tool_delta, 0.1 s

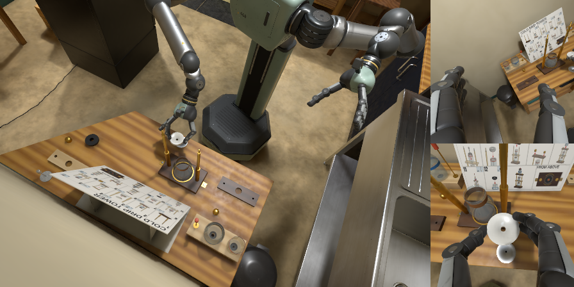R -74 902 489, -27 69 -67, -94 -3 35, 53, tips 0 -34 145, 23 27 146, 0 36 147, -23 86 141. L 404 569 416, -54 48 -70, -58 39 72, 126, tips 0 76 145, 23 -74 147, 0 -74 147, -23 -74 147. Base. Camera 1039, 8 89 46, 100 -9 0

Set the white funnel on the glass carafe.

R526465497496500504485t500507499i500499499m500488498r500495503 L500500500500500500500
